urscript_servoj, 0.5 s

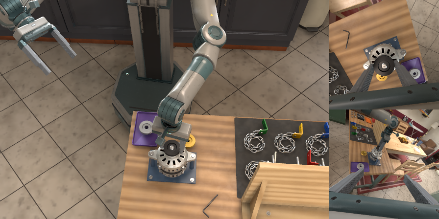R joints 53 39 -23 114 -100 81 -29, 654 -151 1261, 43 70 -56, 90 -28 34, 128. L joints 78 21 -67 43 -112 95 13, 808 279 1033, 0 0 -100, -12 -99 0, 65. Torso joints 838. Camera 1385 386 2215, -53 -12 -84, -18 98 -3
servoj([0.9261, 0.6756, -0.4031, 1.9902, -1.7484, 1.4169, -0.5113]) # right
rq_move(0) # right
servoj([1.3629, 0.3618, -1.1660, 0.7576, -1.9463, 1.6494, 0.2192]) # left
rq_move(126) # left
set_torso([0.838])

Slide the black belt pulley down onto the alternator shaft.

servoj([1.3474, 0.3575, -1.1701, 0.7437, -1.9482, 1.6293, 0.2113]) # left
rq_move(146) # left
